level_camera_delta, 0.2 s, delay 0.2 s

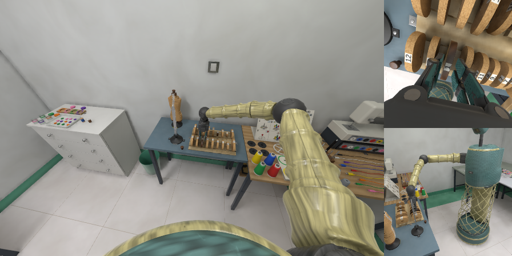R 88 730 757, -1 100 0, 98 1 -17, 29. Base. Head -10 40. Camera 823, 0 64 77, 100 0 0

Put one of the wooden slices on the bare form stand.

R500524500500500500500 B500500500
